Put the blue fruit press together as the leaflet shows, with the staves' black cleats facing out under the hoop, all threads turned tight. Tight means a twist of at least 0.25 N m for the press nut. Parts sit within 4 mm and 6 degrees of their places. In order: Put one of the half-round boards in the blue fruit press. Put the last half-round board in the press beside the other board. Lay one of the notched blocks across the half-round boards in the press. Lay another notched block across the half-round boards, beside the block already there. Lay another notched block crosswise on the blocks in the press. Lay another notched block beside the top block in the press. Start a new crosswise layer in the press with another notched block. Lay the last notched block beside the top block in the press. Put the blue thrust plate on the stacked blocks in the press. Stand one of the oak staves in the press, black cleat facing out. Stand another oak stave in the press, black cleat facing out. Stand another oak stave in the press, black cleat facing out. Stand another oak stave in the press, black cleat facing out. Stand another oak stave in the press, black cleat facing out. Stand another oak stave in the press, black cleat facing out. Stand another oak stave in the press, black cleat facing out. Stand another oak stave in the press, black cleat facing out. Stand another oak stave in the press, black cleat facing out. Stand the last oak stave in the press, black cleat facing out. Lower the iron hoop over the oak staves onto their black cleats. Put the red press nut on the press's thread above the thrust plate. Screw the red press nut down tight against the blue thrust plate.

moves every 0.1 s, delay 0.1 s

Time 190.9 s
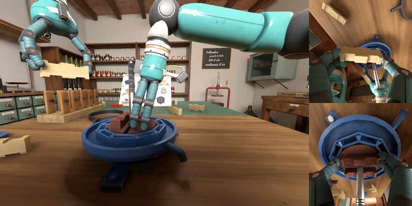C508 R493517323477597501494500400090t500444645i512551647m488551647e580472317 L446486327519597488552501586090t500556646i512448646m488449646e396449272 E486508

R500496500t500493500i500508500m500508500
R500490500t500488500i500515500m500515500
R503483501500501500500 L501500500
R516480508500507501500 L506502502501504500500
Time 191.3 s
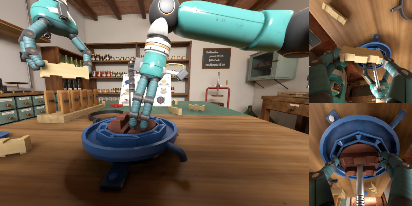C508 R493515323477597501494500400105t500437645i512559647m488559647e580471317 L446486327519597488552501586090t500556646i512448646m488449646e396449272 E486508

R532481516500515502500i500503499m500503499 L514505504501511500500
R548486523501521504500e546487481 L526511508500519500500
R557491527501525505500 L537516511500527500500
R559494529502527504500t500501500 L546520514500535500500
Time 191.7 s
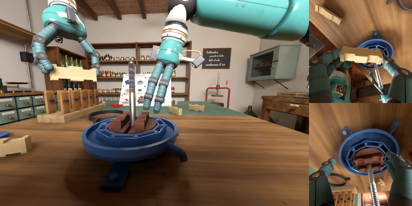C508 R506507330475597507474500403119t500431645i512567647m488567647e593466312 L452489328517597485565500576090t500556646i512448646m488449646e401450277 E486508

R559495529502527504500 L552522515500540500500
R557496527503526504500 L551521514500538499500e558502521
R553496525503524503500 L545519511500533499500e553498513
R543496521503520502500 L535515505501528500500e541502508
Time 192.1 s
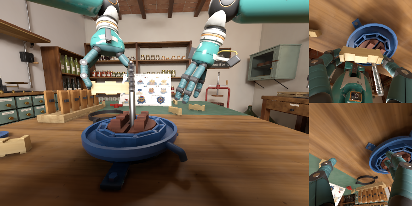C508 R531504342474594520438500421119t500432645i512567646m488567646e613462298 L473498334507597478595500531090t500556646i512448646m488449646e424453288 E486508

R534497517502516501500 L527512501501522500500e530504505
R524499512501511501500 L519509498500515499500
R515499508501507501500 L512504497500509499500
R507499504 L505501498501505500500
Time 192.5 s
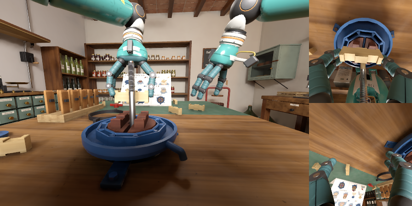C508 R547503350477593529421500439119t500432645i512567646m488567646e620458290 L486503335499597477600500497090t500556646i512448646m488449646e439454291 E486508

L501501500
hold
L500500500
hold
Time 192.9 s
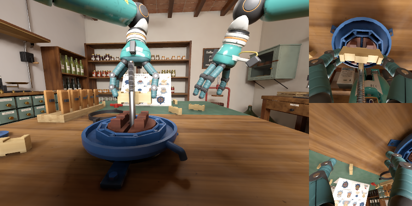C508 R549503351478593530419500441119t500432645i512567646m488567646e621458289 L487504335498598478600500492090t500556646i512448646m488449646e440454291 E486508

hold
L500500500
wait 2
L500504493502498500500
L500508488503497501500
L500509490502498501500
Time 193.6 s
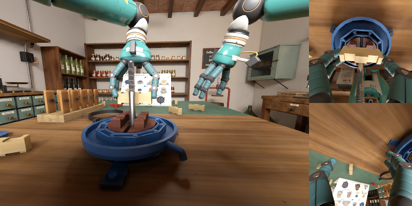C508 R549503351478593530419500441119t500432645i512567646m488567646e621458289 L487505334498598479600501494090t500556646i512448646m488449646e438454291 E486508

L500509496
L501510500
L500510501
L500508500
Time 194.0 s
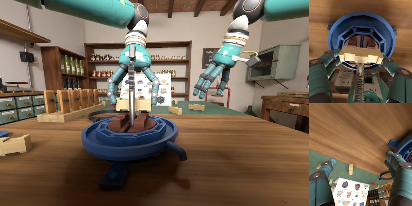C508 R549503351478593530419500441119t500432645i512567646m488567646e621458289 L487509331498598481600501495090t500556646i512448646m488449646e434456291 E486508

L500506500
L500504500
hold
hold
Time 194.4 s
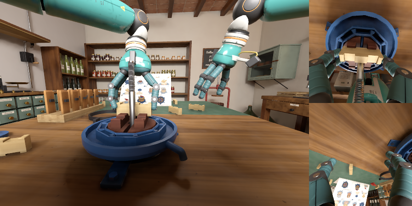C508 R549503351478593530419500441119t500432645i512567646m488567646e621458289 L487512331498598481600501495090t500556646i512448646m488449646e434457291 E486508

L500500500
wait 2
Lt500491500i500508500m500507500
Lt500499500i500500501m500500501
Lt500501500i500498500m500498500
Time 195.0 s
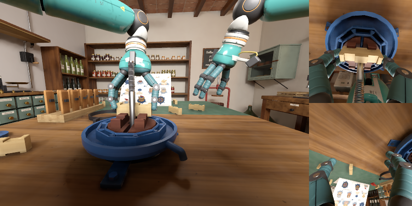C508 R549503351478593530419500441119t500432645i512567646m488567646e621458289 L487512331498598481600501495090t500556645i512448646m488449646e434457291 E486508

L500499500t500502500i500497500m500497500
L500498500t500504500i500497500m500497500
L500496500t500507500i500493500m500491500
L500490500t500511500i500487500m500486500
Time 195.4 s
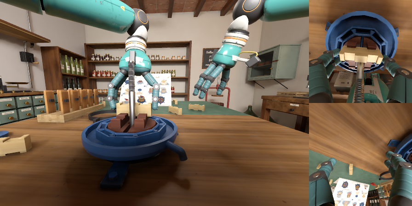C508 R549503351478593530419500441119t500432645i512567646m488567646e621458289 L487511331498598481600501495097t500559645i512445646m488446646e434457291 E486508

L500483500500498500500
L499473500500491500500t500505500
L499464501500482500500t500501500
L499456501500469500500
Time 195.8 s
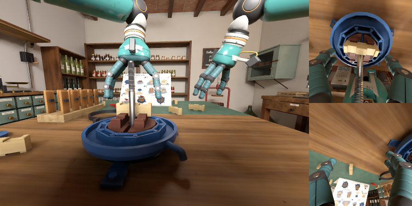C508 R549503351478593530419500441119t500432645i512567646m488567646e621458289 L487502331500598481600501505119t500569645i512433646m488433646e434453290 E486508

L499452500499459500500
L499452499499454499500
L499453499499454499500
L500457499499457500500
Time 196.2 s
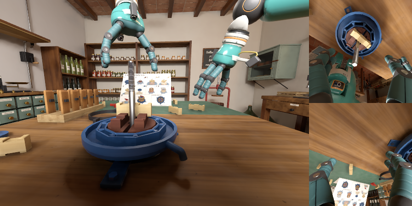C508 R549503351478593530419500441119t500432645i512567646m488567646e621458289 L487481331512598484579500562119t500569645i512433646m488433646e432443287 E486508

L500462499499462500500
L500469499500468499500
L500476499500475499500
L500484499500483500500
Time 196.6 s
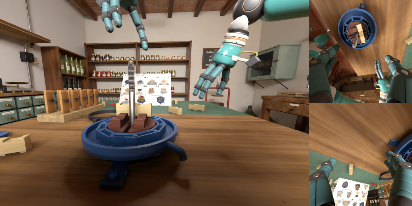C508 R549503351478593530419500441119t500432645i512567646m488567646e621458289 L487465331521598493533500595119t500569645i512433646m488433646e428433282 E486508

L500490500500489500500
L500495501500495500500
hold
L500500500
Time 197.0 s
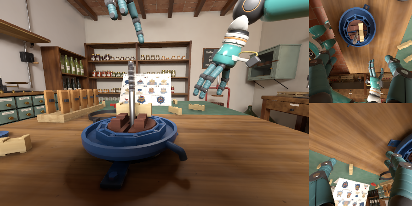C508 R549503351478593530419500441119t500432645i512567646m488567646e621458289 L487462331522598495523500597119t500569645i512433646m488433646e428431281 E486508

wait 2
B500498495
B500494485
B499489475
B499485465
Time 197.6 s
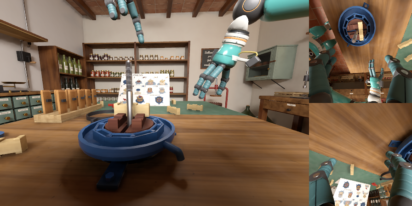C508 R549503351478593530419500441119t500432645i512567646m488567646e621458289 L487462331522597495523500597119t500569645i512433646m488433646e429431281 E486508

B498481456
B498477447
B497474440
B497471433
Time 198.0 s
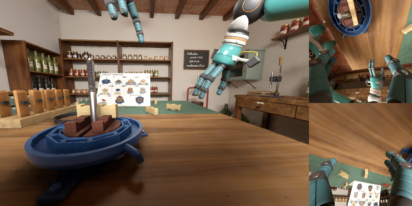C508 R549503351478593530419500441119t500432645i512567646m488567646e625458286 L487462331522598495523500597119t500569645i512433646m488433646e432431283 E486508

B497469428
B497467424
B496466422
B496466420
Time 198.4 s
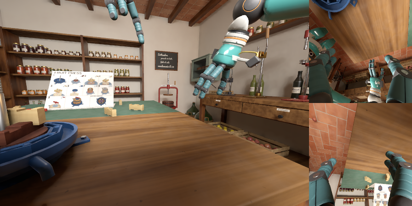C508 R549503351478593530419500441119t500432645i512567646m488567646e621458289 L487462331521598495523500597119t500569645i512433646m488433646e428431281 E486508

B496466421
B496466423
B496468426
B496470429
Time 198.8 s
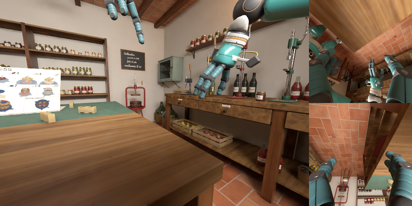C508 R549503351477593530419500441119t500432645i512567646m488567646e621458289 L487462331521598495523500597119t500569645i512433646m488433646e428431281 E486508

B497472435
B498475442
B498479450
B498482459
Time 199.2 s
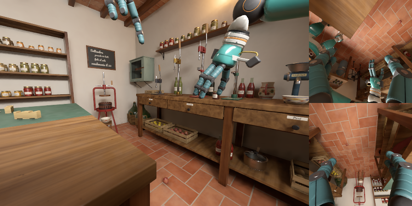C508 R549503351477593530419499441119t500432645i512567646m488567646e621458289 L487462331521598495523500597119t500569645i512433646m488433646e428431281 E486508

B499486468
B500491478
B500495488
hold
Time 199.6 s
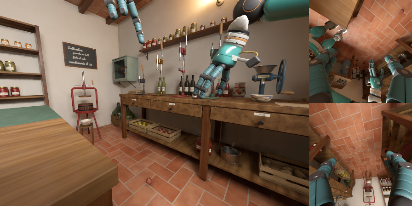C508 R549503351477593530419499441119t500432645i512567646m488567646e621458289 L487462331521598495523500597119t500569645i512433646m488433646e428431281 E486508

hold
hold
hold
hold
